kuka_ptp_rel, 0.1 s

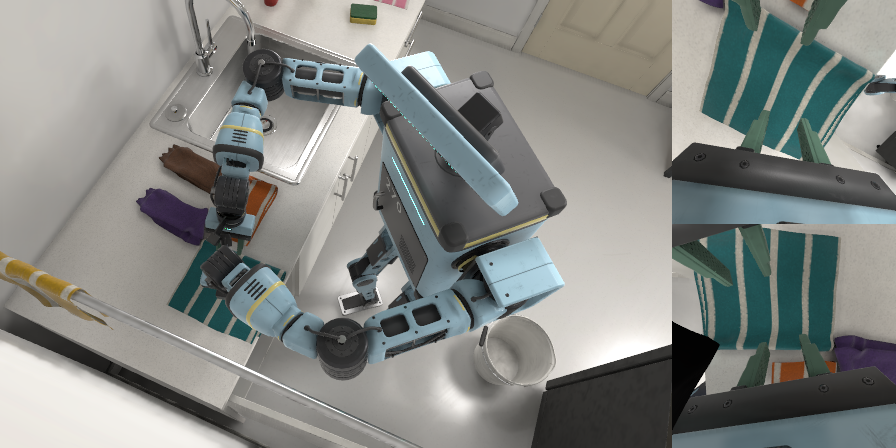R joints 94 36 -99 100 80 -65 4, 487 -120 991, 20 20 -96, 88 -47 9, 43. L joints 94 6 -99 67 93 -74 -57, 513 -15 985, 3 -11 -99, -88 46 -7, 41. Torso joints 520. Base. Camera 472 400 2173, -21 -38 -90, -94 34 7

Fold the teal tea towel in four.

R: PTP_REL {A1 -0.24, A2 -1.04, A3 0.37, A4 -0.71, A5 0.58, A6 -0.88, A7 3.63}
L: PTP_REL {A1 -0.68, A2 -1.26, A3 0.96, A4 -4.72, A5 1.42, A6 -1.57, A7 -7.04}
